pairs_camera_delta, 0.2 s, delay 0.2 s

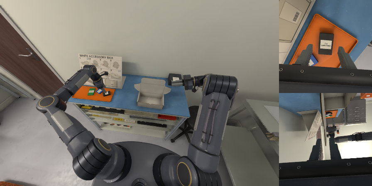R 254 -71 697, -93 7 35, -17 76 -63, 17. L -315 -36 840, 17 58 79, 32 73 -61, 59. Base. Head 8 50. Camera 702, 0 -63 -77

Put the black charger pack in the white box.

R: position x=-1 y=-1 z=+1 rotation rx=+0.1 ry=+0.1 rz=-0.1 | L: position x=+1 y=+28 z=+36 rotation rx=+0.2 ry=-0.7 rz=+0.5 grip=-6 | base forward=+0 left=+0 turn_left=+0.0
